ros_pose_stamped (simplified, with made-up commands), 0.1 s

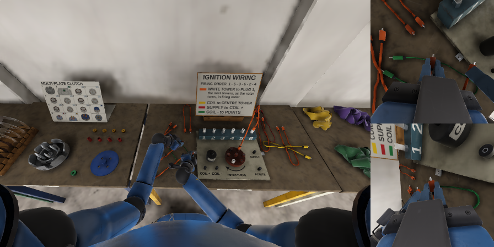R 486 -32 55, 76 -18 -62, -64 -30 -70, 13. L 569 32 48, 38 -46 -80, -77 -64 0, 13. Base. Head 0 52. Camera 106 0 850, 61 0 -79, 0 -100 0
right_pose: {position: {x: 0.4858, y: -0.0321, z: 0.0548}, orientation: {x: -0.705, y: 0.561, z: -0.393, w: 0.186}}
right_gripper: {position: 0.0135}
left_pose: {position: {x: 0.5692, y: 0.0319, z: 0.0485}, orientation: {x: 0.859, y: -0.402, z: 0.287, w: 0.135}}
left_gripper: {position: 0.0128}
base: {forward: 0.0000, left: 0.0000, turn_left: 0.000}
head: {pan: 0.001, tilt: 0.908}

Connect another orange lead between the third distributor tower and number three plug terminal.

right_pose: {position: {x: 0.4859, y: -0.0326, z: 0.0635}, orientation: {x: -0.704, y: 0.561, z: -0.393, w: 0.186}}
right_gripper: {position: 0.0004}
left_pose: {position: {x: 0.5686, y: 0.0298, z: 0.1058}, orientation: {x: 0.869, y: -0.379, z: 0.281, w: 0.147}}
left_gripper: {position: 0.0003}
base: {forward: -0.0002, left: 0.0000, turn_left: 0.000}
